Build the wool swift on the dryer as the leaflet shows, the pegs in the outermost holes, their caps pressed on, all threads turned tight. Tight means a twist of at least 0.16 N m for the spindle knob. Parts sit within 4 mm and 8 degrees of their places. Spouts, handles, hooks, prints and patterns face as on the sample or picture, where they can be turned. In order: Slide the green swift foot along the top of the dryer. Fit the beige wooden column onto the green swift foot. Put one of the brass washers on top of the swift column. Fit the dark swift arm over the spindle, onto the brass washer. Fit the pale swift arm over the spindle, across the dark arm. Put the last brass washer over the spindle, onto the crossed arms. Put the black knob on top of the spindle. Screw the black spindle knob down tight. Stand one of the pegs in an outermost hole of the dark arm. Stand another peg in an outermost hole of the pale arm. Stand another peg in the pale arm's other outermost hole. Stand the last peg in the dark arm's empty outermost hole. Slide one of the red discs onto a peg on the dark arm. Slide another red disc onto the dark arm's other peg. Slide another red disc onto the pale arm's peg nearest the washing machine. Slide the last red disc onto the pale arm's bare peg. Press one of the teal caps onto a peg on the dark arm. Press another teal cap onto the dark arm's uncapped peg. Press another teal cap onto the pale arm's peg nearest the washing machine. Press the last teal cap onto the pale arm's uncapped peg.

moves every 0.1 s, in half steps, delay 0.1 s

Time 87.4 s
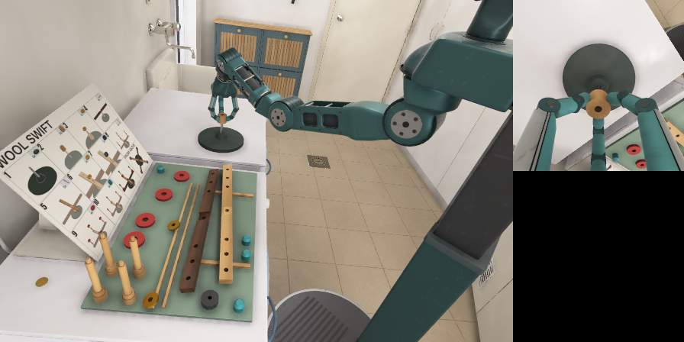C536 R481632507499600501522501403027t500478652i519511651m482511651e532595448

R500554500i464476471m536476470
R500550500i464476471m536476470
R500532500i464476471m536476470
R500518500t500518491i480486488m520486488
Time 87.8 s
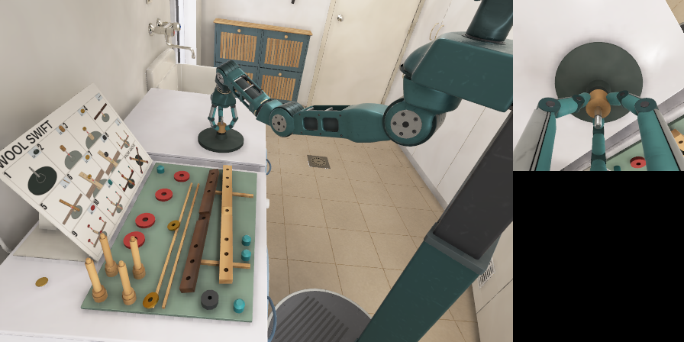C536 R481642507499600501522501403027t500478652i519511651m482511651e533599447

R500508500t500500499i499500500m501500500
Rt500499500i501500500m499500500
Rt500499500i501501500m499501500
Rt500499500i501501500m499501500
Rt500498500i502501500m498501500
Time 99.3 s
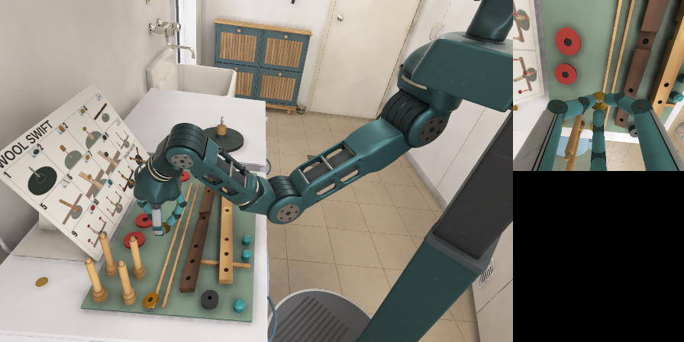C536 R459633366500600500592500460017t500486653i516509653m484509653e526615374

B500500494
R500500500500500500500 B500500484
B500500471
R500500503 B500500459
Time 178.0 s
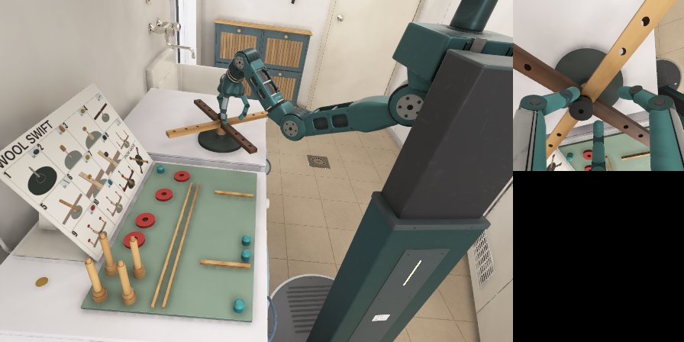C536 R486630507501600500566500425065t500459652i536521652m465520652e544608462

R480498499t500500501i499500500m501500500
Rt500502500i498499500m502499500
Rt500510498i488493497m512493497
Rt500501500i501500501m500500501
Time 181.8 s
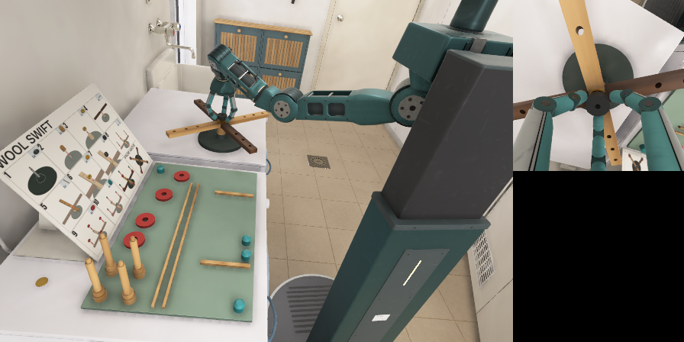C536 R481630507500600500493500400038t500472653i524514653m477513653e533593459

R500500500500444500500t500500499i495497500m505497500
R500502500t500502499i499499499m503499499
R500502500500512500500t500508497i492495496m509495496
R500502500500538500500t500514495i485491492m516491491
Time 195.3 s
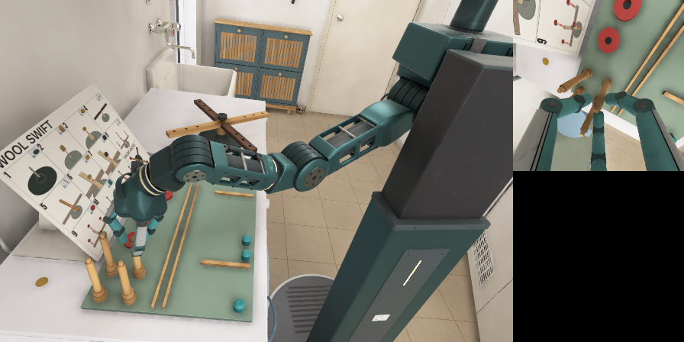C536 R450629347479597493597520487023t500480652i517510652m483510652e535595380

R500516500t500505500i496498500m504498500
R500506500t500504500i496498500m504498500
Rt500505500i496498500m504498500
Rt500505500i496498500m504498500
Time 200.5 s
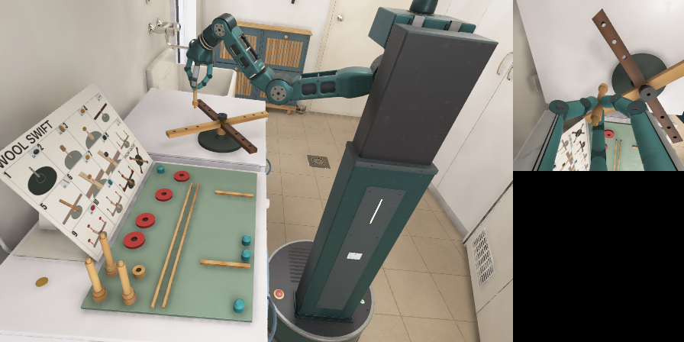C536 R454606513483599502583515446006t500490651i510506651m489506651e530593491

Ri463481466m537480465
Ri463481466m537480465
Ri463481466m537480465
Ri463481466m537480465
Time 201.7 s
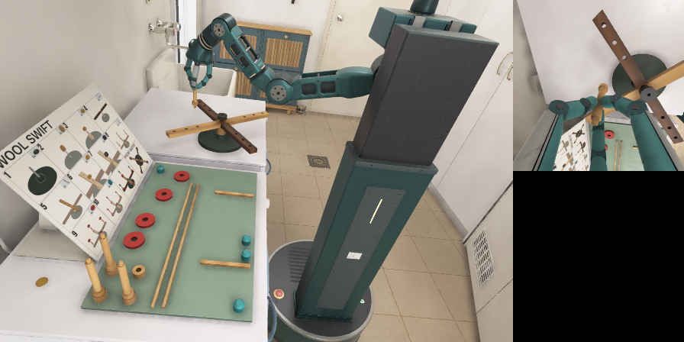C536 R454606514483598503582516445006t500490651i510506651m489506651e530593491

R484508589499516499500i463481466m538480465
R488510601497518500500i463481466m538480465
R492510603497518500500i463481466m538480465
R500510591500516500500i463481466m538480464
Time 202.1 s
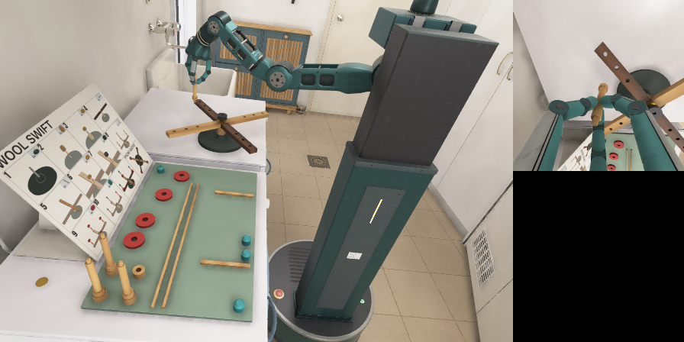C536 R451608532485599503576514436006t500490651i510506651m489506651e529584499

R503508571500512500500i463481466m538480464
R504506545500508500500i463481466m538480464
R502500523i463481466m538480464
R501500504i463481466m538480464
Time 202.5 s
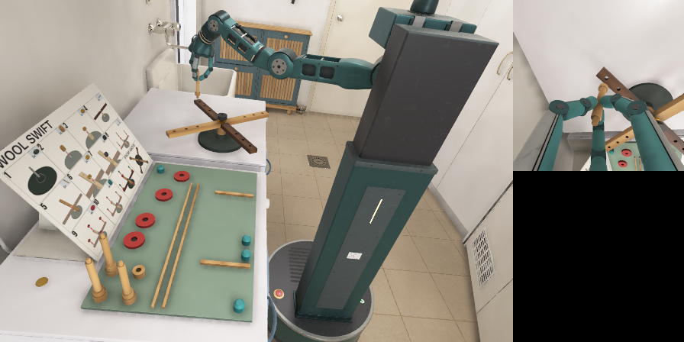C536 R452609545485599503571513430006t500490651i510506651m489506651e530576507

Ri463481466m538480464
Ri463482466m538480464
R504500504i463482466m538480464
R511504512499500501500i463482466m538480464
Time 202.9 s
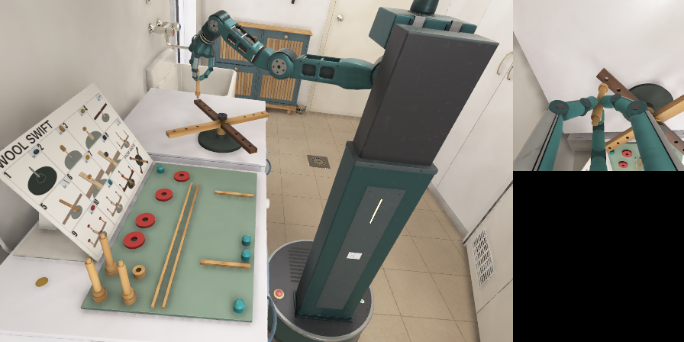C536 R452609545485599504571513430006t500490651i510506651m489506651e530576507

R514506515i463482466m538480464
R508508509i463482466m538481464
R501512501i463482466m538481464
R499516499i463482466m538481464
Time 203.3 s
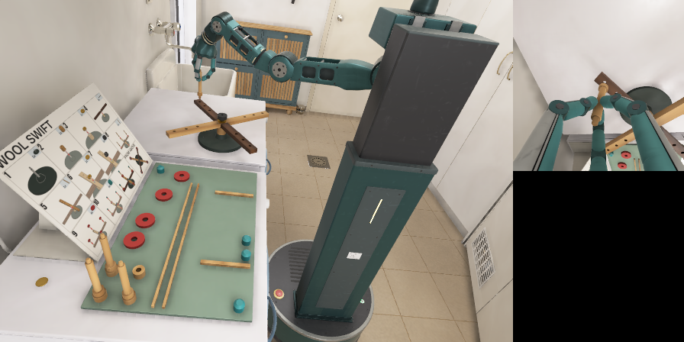C536 R454611547485599503570513430006t500490651i510506651m489506651e532579508

R499522499i463482466m538481464
R500524500i463482466m538481464
R501526501i463482466m538481464
R500524503i463482466m538481464
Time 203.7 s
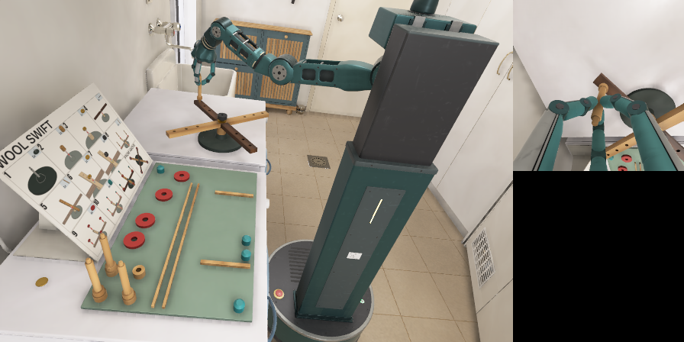C536 R453615547485599503570513430006t500490651i510506651m489506651e532581508

R498526504i463482466m538481464
R497532506i463482466m538481464
R496536507i463482466m538481465
R497536506i463482466m538481465
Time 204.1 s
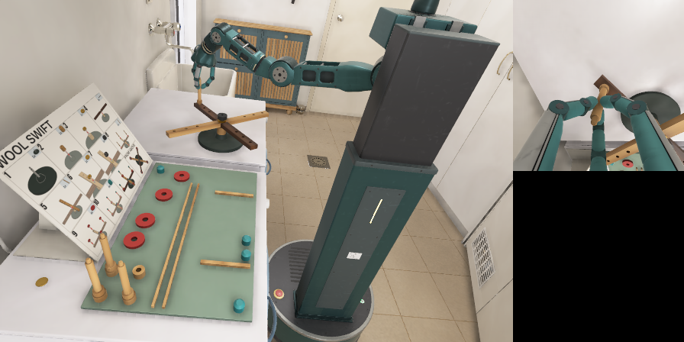C536 R453620548484599503570513430006t500489651i510506651m489506651e532583508

R497532503i463482466m538481465
R500526500i463482467m538481465
R501520499i463482467m538481465
R500506500i463482467m537481466
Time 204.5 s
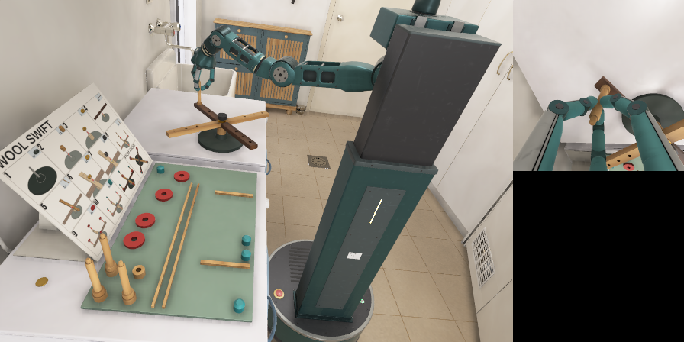C536 R453621548483599504570514430006t500489651i510506651m489506651e532583508

R500500500i463482467m537481466
R500500500i463482467m537481466
Ri463482467m537481466
Ri463482467m537481466
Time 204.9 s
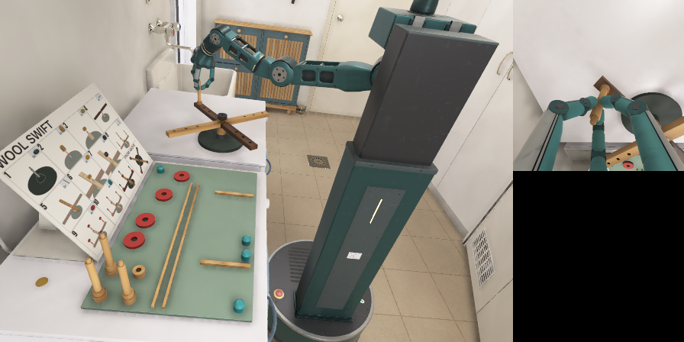C536 R453620548485599503570513430006t500489651i510506651m489506651e532583508

Ri463482467m537481466
R500498497i463482467m538481465
R499486490i463482467m537481466
R492482483i463482467m538481465
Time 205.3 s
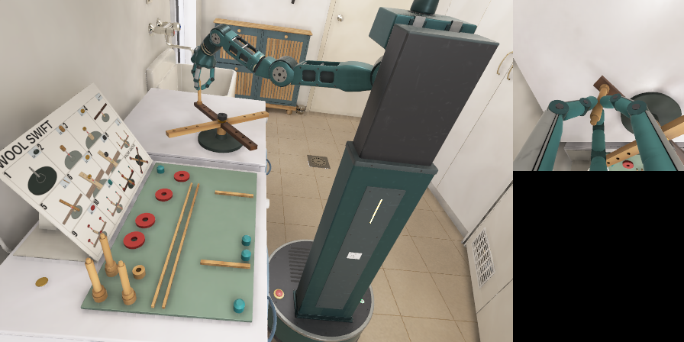C536 R453620548485599503570513430006t500489651i510506651m489506651e532583508

R479486478i463482467m538481465
R475494477i463482467m538481465
R479498481i463482467m538481465
R486500488t500515491i478490486m522489485
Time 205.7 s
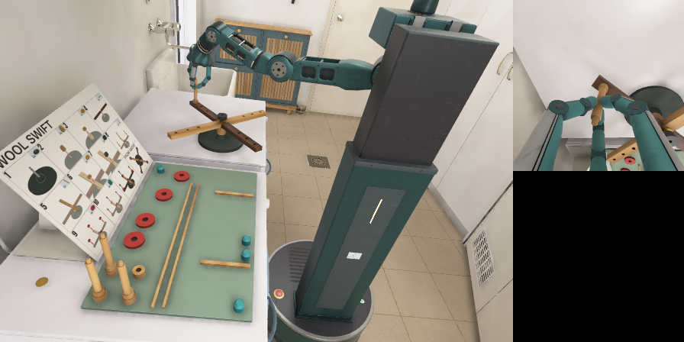C536 R449618544485599503570513430006t500489651i510506651m489506651e530578506

R495498494t500499500i499500500m501500500
R499496499i501500500m499500500
Rt500499500m499500500
Rt500499499i501500499m499500499
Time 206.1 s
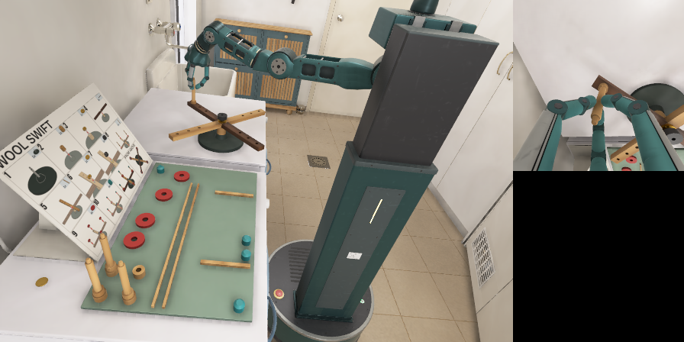C536 R448618543485599503570513430011t500487652i512507652m487507652e530575505

Rt500498499i501501499m499501499
Rt500494500i505503500m495503500
Rt500494501i506503501m494503501
R500494500t500495501m496502501
R500474500
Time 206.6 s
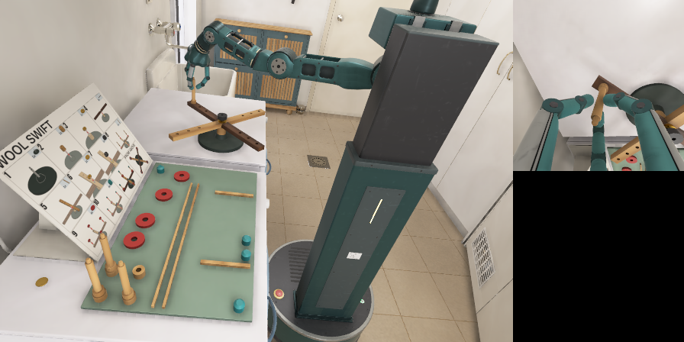C536 R448618543485599503570513430021t500482651i516509652m483510652e530575505

R501446499
R506424489500498497500
R512416475500494494500
R516438452499484487500
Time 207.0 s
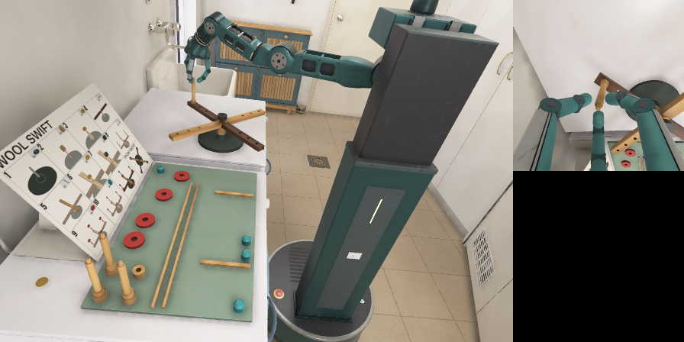C536 R448608542485599503571513430025t500479652i518511652m482510652e529570505

R513472438498478483500
R505510446498480486500
R497530467499486490500
R498528486
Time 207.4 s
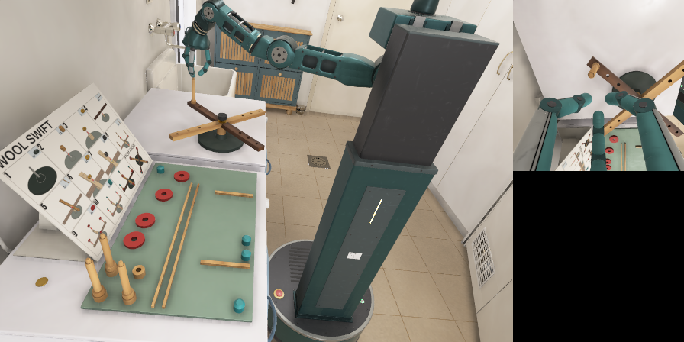C536 R451601532494600501580505440025t500479652i518511652m482510652e528566501

hold
R501502501
hold
hold
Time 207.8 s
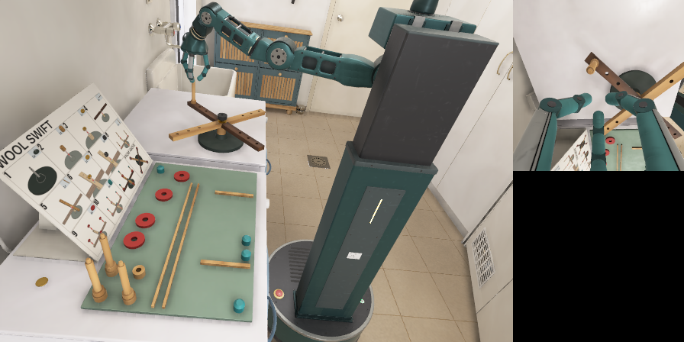C536 R450605530496600500581503442025t500479652i518511652m482510652e527566500

B495500500
B485500500
B473500500
B462500500
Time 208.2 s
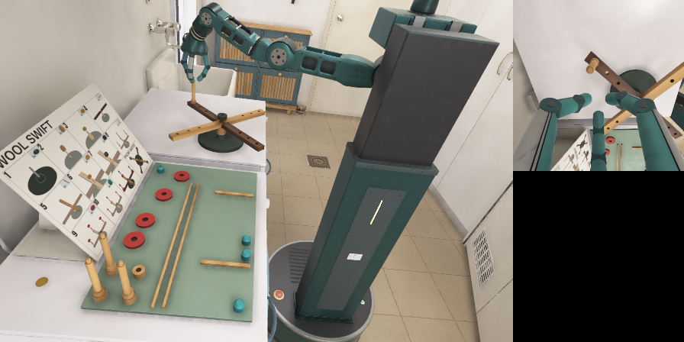C536 R450605529496600500581503442025t500479652i518511652m482510652e527566498

B453500500
B445500500
B438500500
B433500500
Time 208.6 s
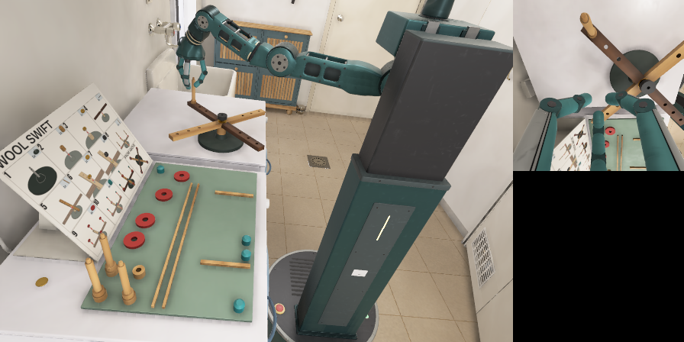C536 R450605509496600500581503442025t500479652i518511652m482510652e527566480

B430500500
B428500500
B428500501
B431500501
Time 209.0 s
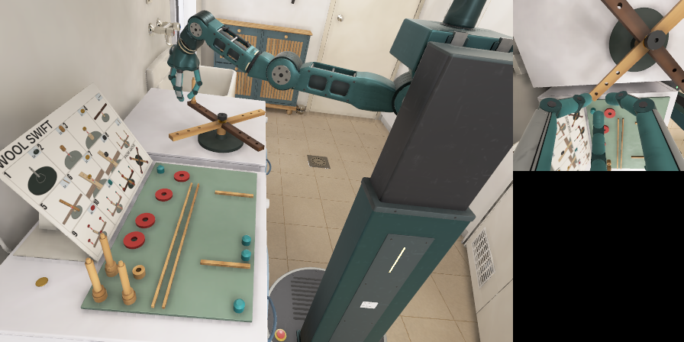C536 R449605481496600500581503442025t500479652i518511652m482510652e526566452

B436500501
B442500500
B449500500
B458500500
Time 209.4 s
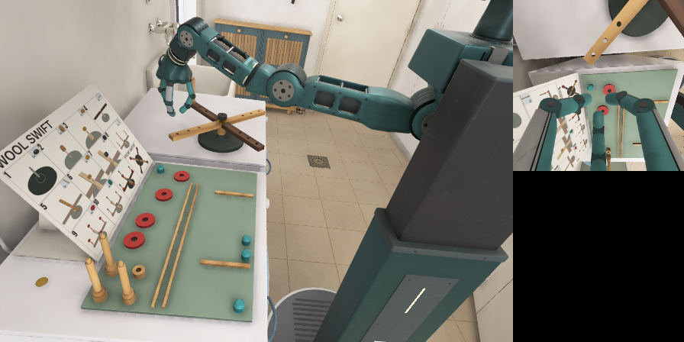C536 R448605454496600501581504442025t500479652i518511652m482510652e525566425

B468500500
B480500500
B491500501
B498500507
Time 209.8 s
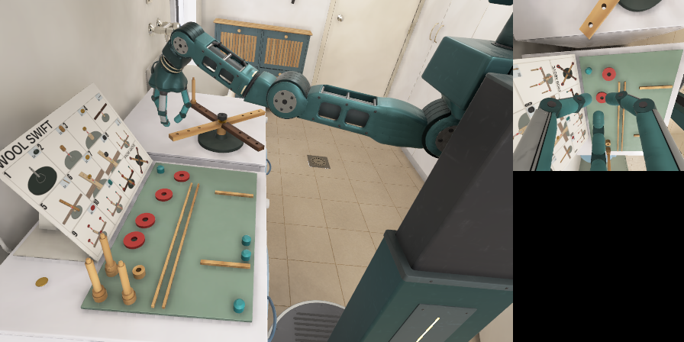C536 R448605439496600501581504442025t500479652i518511652m482510652e525566411

B501500519
R500500500 B501500535
B500500550
R497498491 B500500562
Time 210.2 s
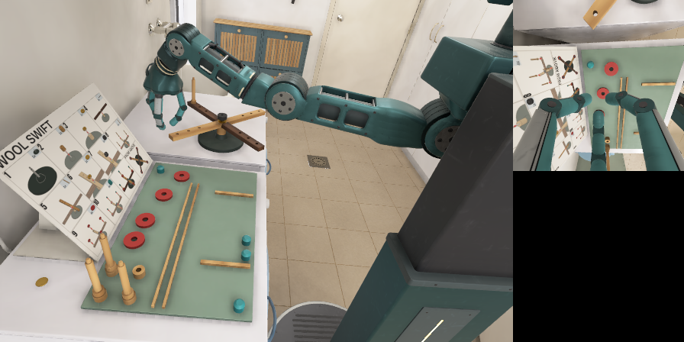C536 R445605433496600500584503446025t500479652i518511652m482510652e523566407

R499500493500498500500 B500500570
B500500575
B500500577
B500500576
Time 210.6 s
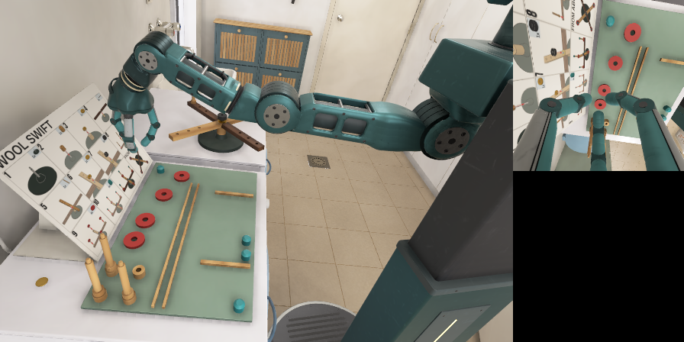C536 R435605399496600499593503464025t500479652i518511652m482510652e517567390

B500500572
B500500563
B500500552
B500500538
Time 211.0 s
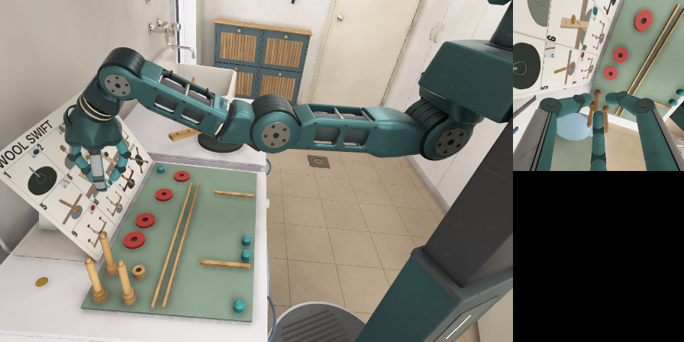C536 R431605363496600499599503484025t500479652i518511652m482510652e513567371

R500498506 B500500524
hold
R500500506500502500500
hold
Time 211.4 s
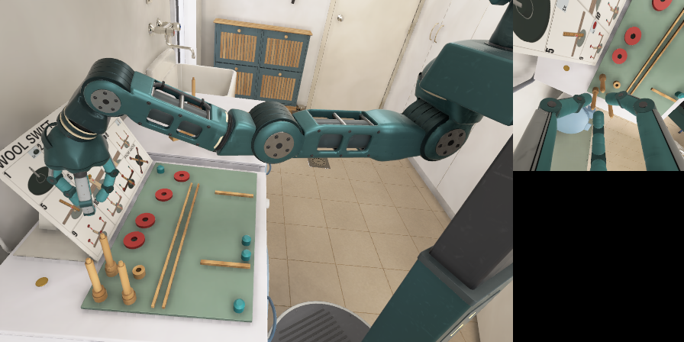C536 R432605350496600498600503491025t500479652i518511652m482510652e513566363

hold
hold
hold
R506524495501496499500
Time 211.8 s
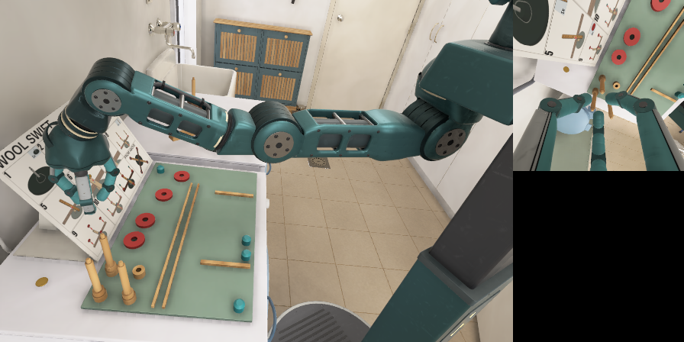C536 R432605351496600498599503490025t500479652i518511652m482510652e513566364

R512548486502492496500
R515562483503492494500
R512550486502492496500
R509532492
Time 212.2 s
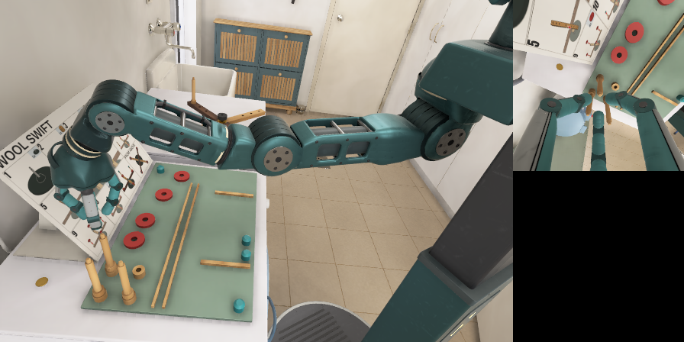C536 R434614349499600500600501495025t500479652i518511652m482510652e514573363

hold
hold
hold
R503520500
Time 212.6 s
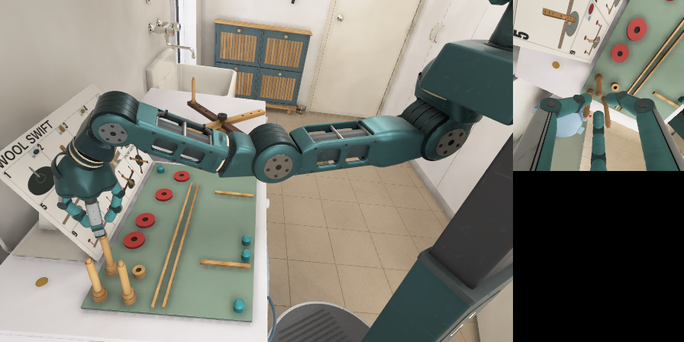C536 R435617348500600500600500496025t500479652i518511652m482510652e514577362

R503544500
R503564500501500499500
R500564500t500502500i498499500m502499500
R501554499t500504500i496498500m504498500
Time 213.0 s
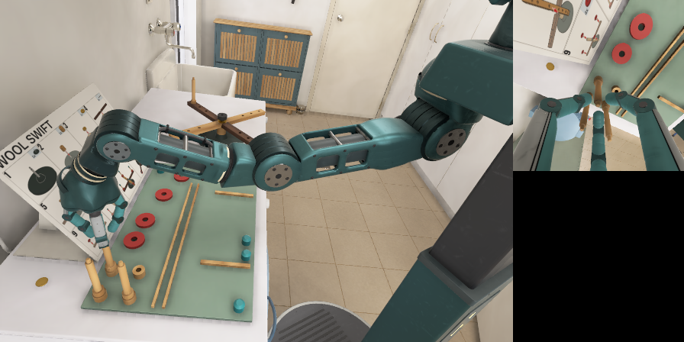C536 R435626348500600500600500496025t500479652i518511652m482510652e515582362

R501536499
R500516500t500504500i496498500m504498500
Rt500504500i496498500m504498500
Ri496498500m504498500
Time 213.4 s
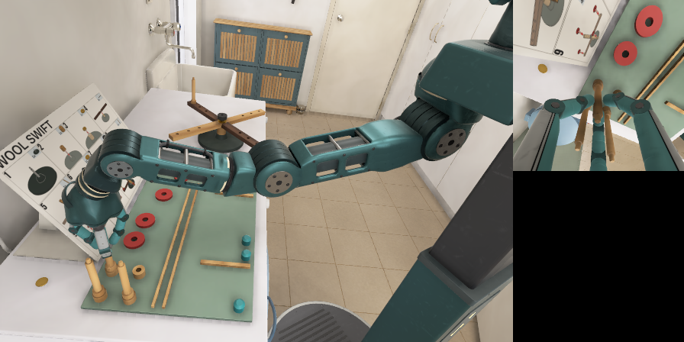C536 R435632348500600500600500496016t500484652i514508652m486508652e516585362

Rt500504500i496498500m504498500
Rt500499500i499499499m501499499
Rt500512494i484491490m516491490
Rt500524485i470483476m530483476
Rt500531478i463478465m537479465
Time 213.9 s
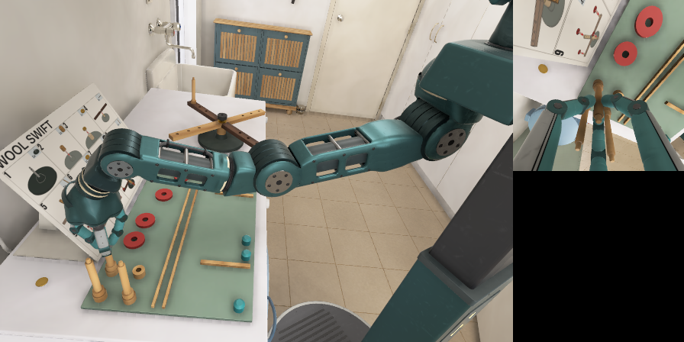C536 R435632348500600500600500496010t500486652i511507652m489507652e516585363

R500498500
R500482500
R501464504
R501448527500506500500
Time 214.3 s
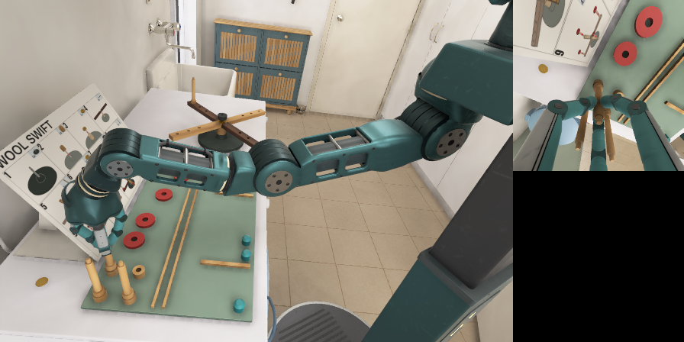C536 R435631348500600500600500496007t500488651i510506651m490506651e516585362

R501444557500514500500
R502448584500520500500
R507458598501524499500
R512466604501526499500
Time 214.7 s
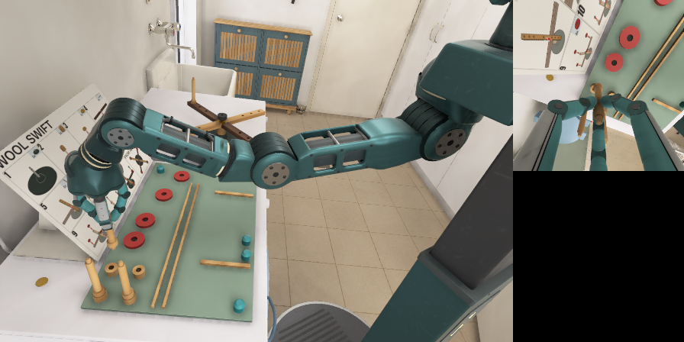C536 R435620358500600500599500488007t500488651i510506651m490506651e514583367

R517466602503526500500
R524466601501526499500
R531466600501526499500
R535468599500528500500
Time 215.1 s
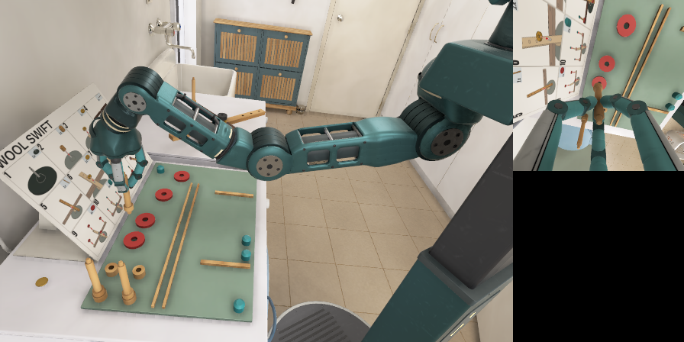C536 R438613379500600501595500470007t500488651i510506651m490506651e514586377

R538470593500528500500
R536472579499524499500
R529480558499518499500
R517490530
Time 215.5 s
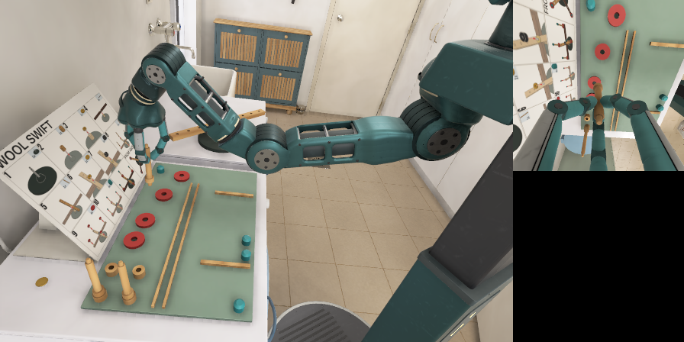C536 R446607397500600500588500453007t500488651i510506651m490506651e514588386

hold
R500500500
hold
hold
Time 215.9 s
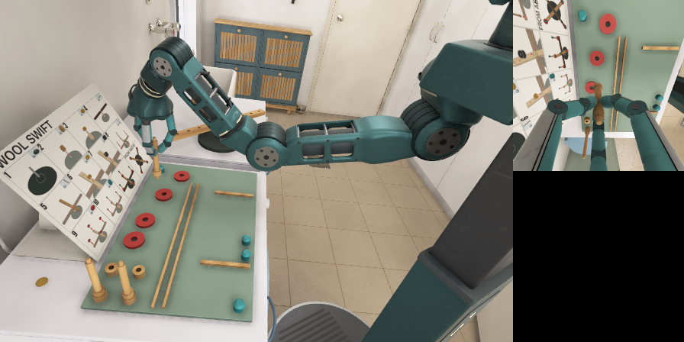C536 R448606401500600500586500449007t500488651i510506651m490506651e515589388

hold
B500500496
B500500484
B500500466
R501500504 B500500448
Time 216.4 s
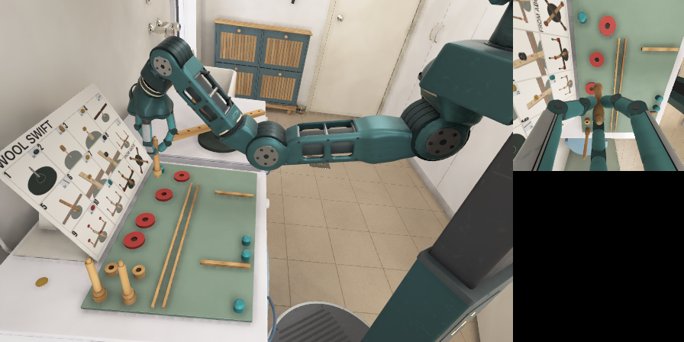C536 R448606403500600500586500448007t500488651i510506651m490506651e515589390

B500500436
B500500430
R501500501500502500500 B500500430
B500500436
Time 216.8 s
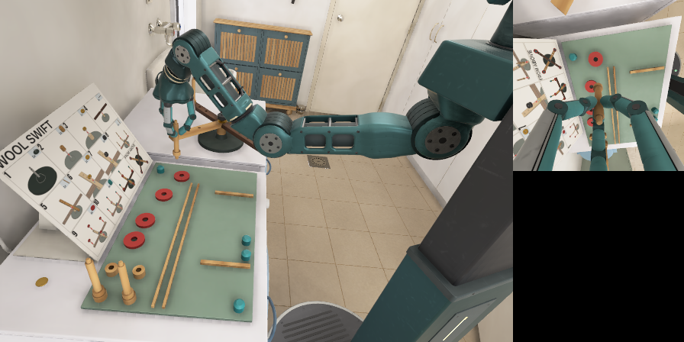C536 R457606430501600500576500435007t500488651i510506651m490506651e520589405

B500500446
B500500461
R500498497 B500500479
B503500489
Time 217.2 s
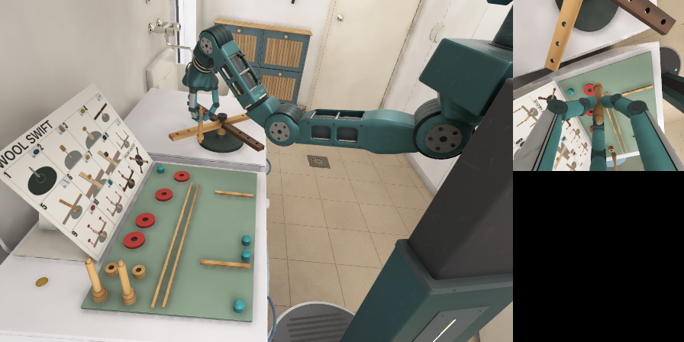C536 R469606453501600500564500423007t500488651i510506651m490506651e528589418

R497500494500498500500 B510500483
B519499465
R501502510500500500500 B528499447
R505502514 B534498435
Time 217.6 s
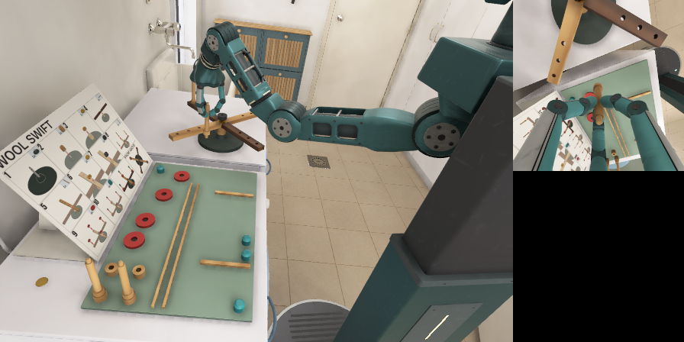C536 R474605462501600500560500420007t500489651i510506651m490506651e530589426

B537498430
R503500503 B536498431
B532498439
B526499450
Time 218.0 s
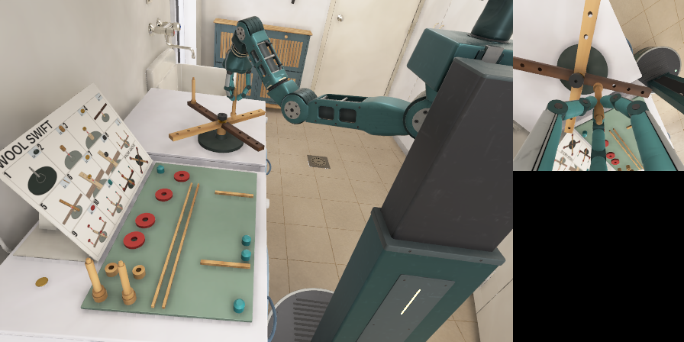C536 R495606502501600500543500410007t500488651i510506651m490506651e543589453

R500498494 B517499467
R497498494 B508500486
R495498491
hold
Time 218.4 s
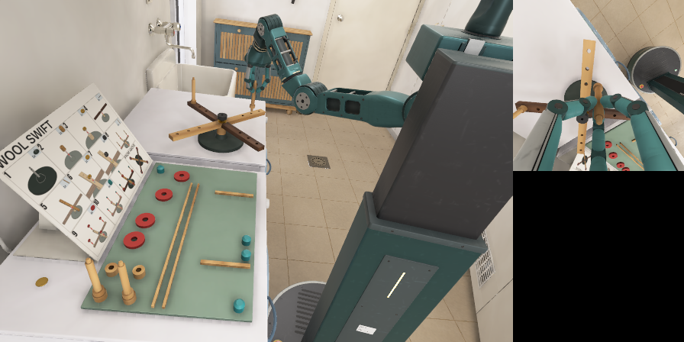C536 R509606521500600500533499406007t500488651i510506651m490506651e552589468

hold
hold
hold
hold
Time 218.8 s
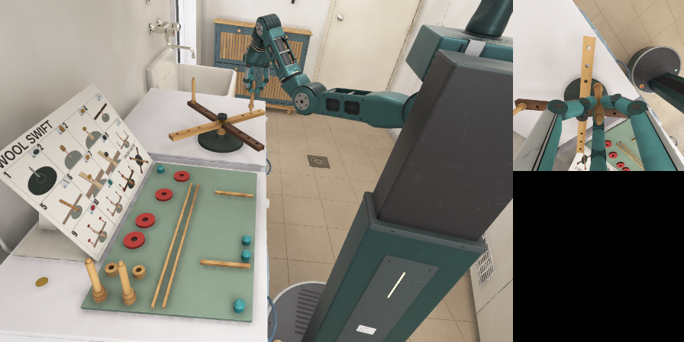C536 R508606519501600500534500406007t500488651i510506651m490506651e551589467

hold
hold
R503502524500506500500
R511506553499512499500
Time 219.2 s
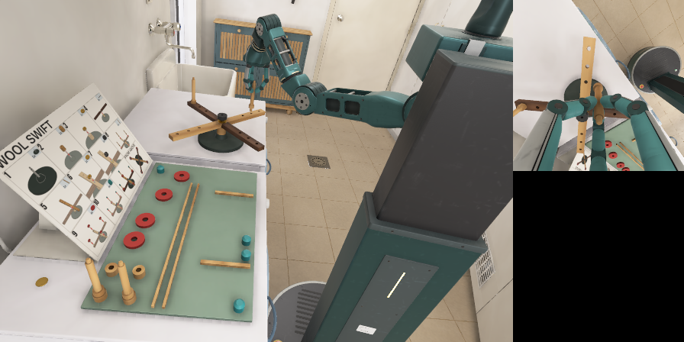C536 R508606520501600500534500406007t500488651i510506651m490506651e551589467

R520508577499518499500
R526510583500520500500
R526510569500518500500
R524508549500514500500
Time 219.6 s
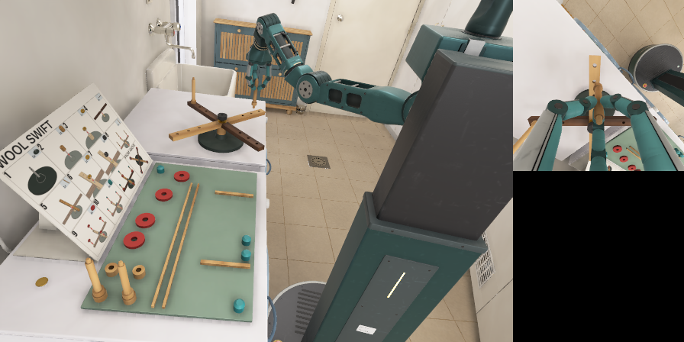C536 R512608533502600499523498403007t500488651i510506651m490506651e554580473

R513504526
hold
hold
R500500500
